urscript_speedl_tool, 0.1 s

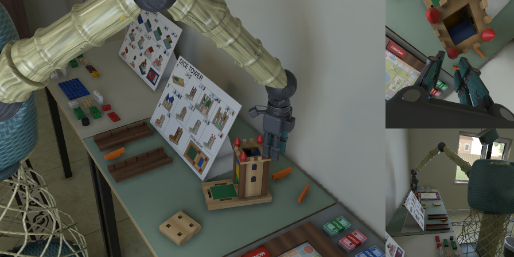R 230 919 1163, 0 100 2, 58 -1 82, 31. Base. Camera 1140, -1 58 81, 100 2 0

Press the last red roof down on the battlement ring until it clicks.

speedl(in_tool([0.070, 0.000, -0.021, 0.05, -0.03, 0.00]), a=5)
rq_move(185)
set_base([0.000, 0.000, 0.00])
